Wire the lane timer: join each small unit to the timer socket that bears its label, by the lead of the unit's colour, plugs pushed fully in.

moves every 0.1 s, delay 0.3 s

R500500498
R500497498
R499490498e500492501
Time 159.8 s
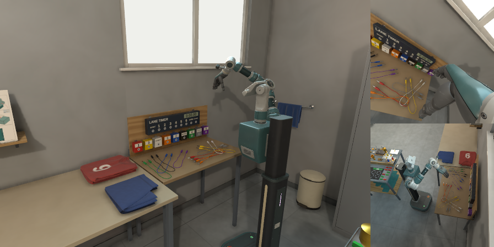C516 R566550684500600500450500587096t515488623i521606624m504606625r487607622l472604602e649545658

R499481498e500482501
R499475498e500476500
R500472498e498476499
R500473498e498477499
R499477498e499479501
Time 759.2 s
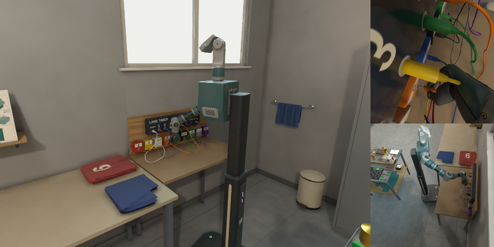C516 R467671709439579505571551549008t512533624i523554625m506558624r490543556l478542551e548579683

R498497502
R498498502
R498499502
hold
R498499502
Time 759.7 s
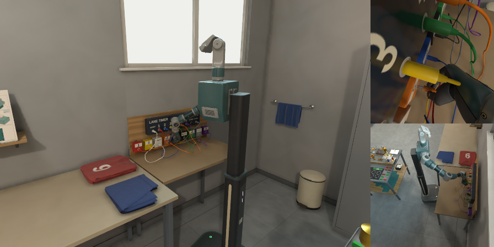C516 R467671709440580504571551549008t512533624i523554625m506558624r490543556l478542551e548579683

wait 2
R498499501
hold
R497499501
hold
R496499501
hold
R496499502
hold
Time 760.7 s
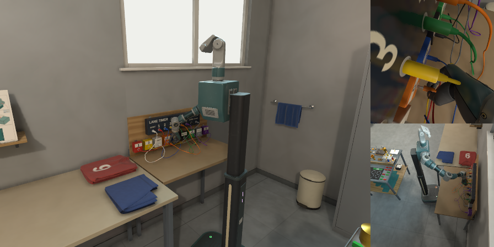C516 R467671709440580505571551549008t512533624i523554625m506558624r490543556l478542551e547579683

R496499502
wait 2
R496499501501502501500
R497498499501504501500
R497498498501505500500
R497498499501505500500
hold
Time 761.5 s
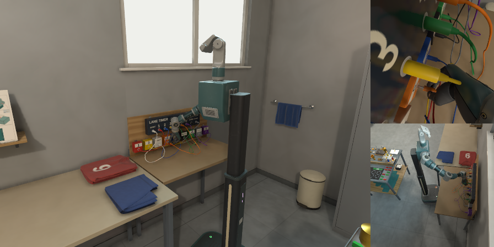C516 R467671709440580506572551547008t511533624i523554625m506558624r490543556l478542551e547579682

R496498501501501501500
hold
R496498502
hold
R496498502
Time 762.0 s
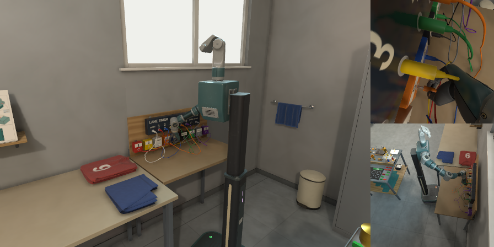C516 R467671709441580510575550544008t511534624i523554625m506559624r490543556l478542551e546580682

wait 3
R497497501500500500500
hold
R497497501499501500500
R497497501
R496497501
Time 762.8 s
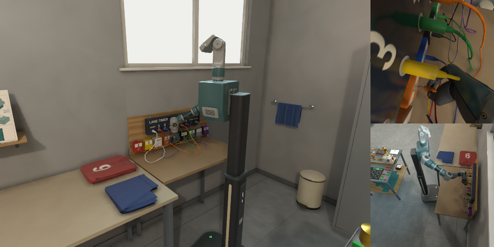C516 R467671709441580509575550544008t511534624i523554625m506559624r490543556l478542551e546579682

hold
R496498502
hold
hold
hold
R496497502
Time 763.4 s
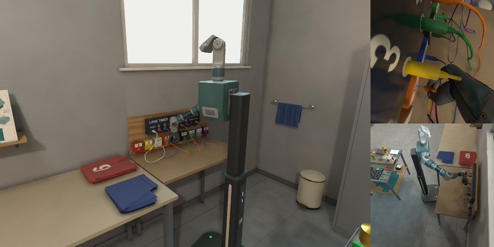C516 R466671709441581509575550542008t511534624i523554625m506559624r490543556l478542551e545579682

R496497503
R496497503501500501500
R496497503
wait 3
R499500499t505518494i499492497m500493497r500500501l500500501
R500502498500500500500t504509498i500499499m500498499r500499502l501498502
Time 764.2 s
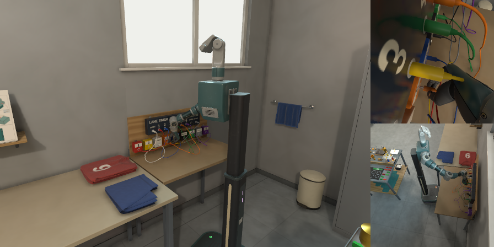C516 R466670710441580509575550543008t511534624i523554625m506559624r490543556l478542551e545579682

R500502497500501500500t504499500i500507500m500503500r500498505l501498505
R500502496t503496501i501509501m500505501r500498508l501498507
R503502493501504500500t504495501i500509501l500499506
R506502490502507501500i500508501m501504501r500499505
R508501488503508501500t501498500i500507500r500500502l500500502
R509501488503509501500
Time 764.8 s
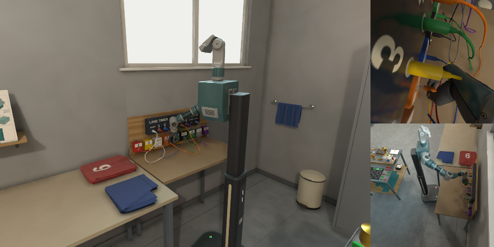C516 R466671708441580511576550541016t515531624i524561625m506563625r490541563l479539558e545580682

R508501490502509501500t499500500r500500501
R506500492502508501500
hold
hold
Ri500502501m500501501
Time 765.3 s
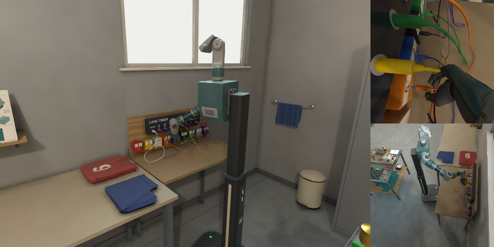C516 R469672704442579522580550532021t515529625i523565625m507565625r490541566l478539560e546581682

hold
Rt500504500i500501501m500498501
Rt500506500i500496500m500495500
R501499499t500506500i500495500m500495500
R501499499t500506500i500495500m500494500
Rt500506500i500496500m500495500
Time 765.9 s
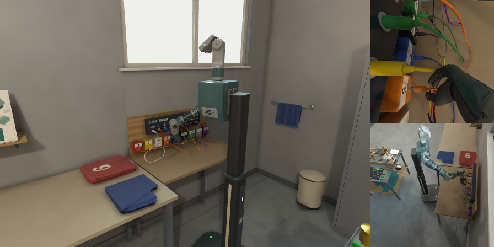C516 R470672704442578524581550530016t515532625i523564625m506562626r490540566l478539560e546581681

Rt500501499i500496500m500495500
Rt500500499i500496500m500494500
R500500500i500496500m500494499
R499500500i500495500m500494499
R497499501i500496500m500494499
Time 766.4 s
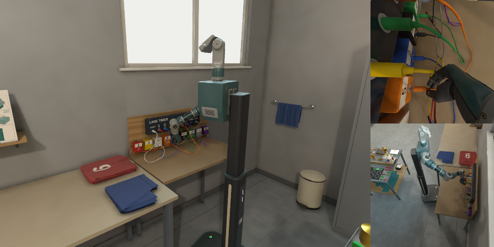C516 R470671704442578524581550530005t515535625i523556625m506555626r490540566l478539560e547581682

R496499502i500495500m500494500
R494498505
R492498506t502510498i499496499m499495497r500500499l501500499
R489498508m499495497r500500498l501500498
R488498510500500501500t503511498m499495497r500500497
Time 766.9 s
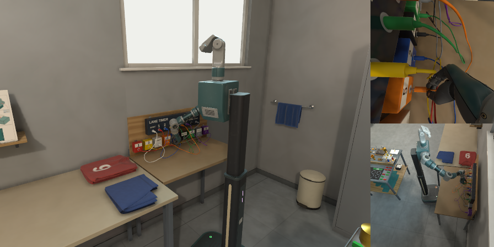C516 R470672705443579523581550530001t513534625i524550626m507550627r490540566l478539560e546581681

R487498511500500501500i499496498l500501498
R486498512
R487498511
Rt504510497i499493498m499493497
R491500507t505511497m499492496r500500499
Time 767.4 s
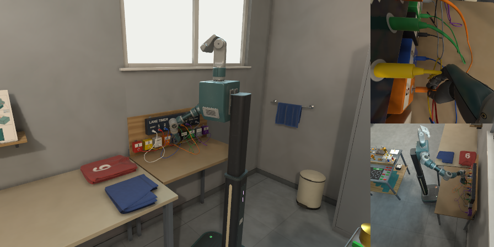C516 R469671706444579523582550529000t511536625i523552626m507550627r490540563l479540557e544581680

Rt505512497i498491497m499491496l500500499
Rt506513496i497490496m499490495r500501498
hold
R493499504t506515495i497489496m499489494l501500499
R492499505t506516495i497488496r500500499
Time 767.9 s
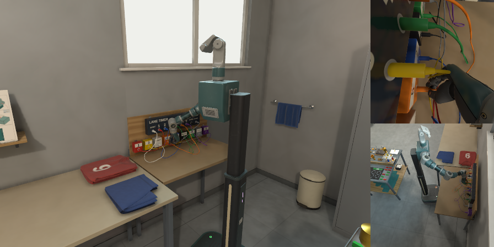C516 R467671708443579523581550530000t510537624i525553627m507551627r490541562l478540556e543581680

R492499506t506517495m498488494
R491498506t507518494i496487495r500500499l500501499
Rt507519493m498487493
R492499505t508520493i496487495m501487493r500501499
Rt509521493i495486495l500500499
